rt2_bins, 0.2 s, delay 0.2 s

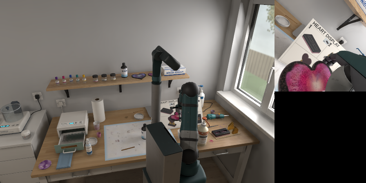R 282 491 217, 7 -3 -100, 34 94 0, 96, tips 15 -23 117, 22 116 118, 5 119 118. Base. Camera -434 -690 1121, 26 85 -45, 95 -31 -2

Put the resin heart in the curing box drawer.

0 128 129 128 128 128 128 0 128 128 128 128 128 128 128 128 128 120 128 119
